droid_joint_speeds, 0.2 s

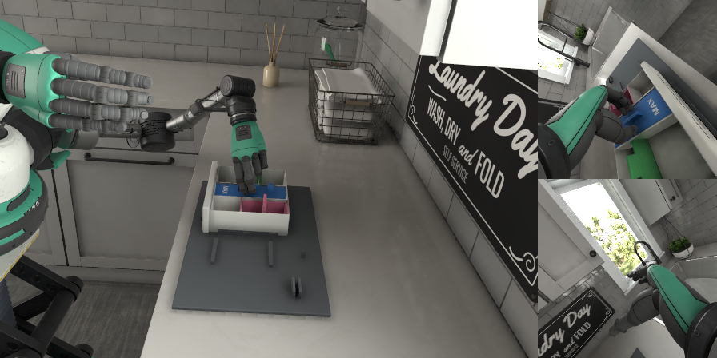R joints 123 73 -46 131 -125 92 -53, 448 -261 1345, 90 41 -17, 44 -87 21, 96, tips 15 -12 123, 21 106 124, 4 106 125, -13 107 122, -28 104 102. L joints 79 40 -36 94 89 -90 -46, 571 149 994, 25 -1 -97, -7 100 -3, 27, tips 15 -25 125, 24 -68 126, 6 -68 125, -10 -40 59, -22 -41 52. Torso joints 160. Base. Camera 619 -796 1521, 0 88 -47, 100 4 7

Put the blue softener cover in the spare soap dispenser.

[0.00, 0.00, 0.00, 0.00, 0.00, 0.00, 0.00, 0.00, 0.000, 0.000, 0.000, 0.000, 0.000, 0.000, 0.000, 0.000, 0.000, 0.000, 0.000, 0.000, 0.000, 0.000, 0.000, 0.12, -0.02, 0.02, -0.03, 0.02, -0.09, 0.09, 0.40, -0.001, 0.053, 0.000, 0.000, -0.057, 0.000, 0.000, -0.054, 0.000, 0.000, 0.006, 0.000, 0.004, 0.005, 0.018, 0.000, 0.000, 0.000, 0.00]
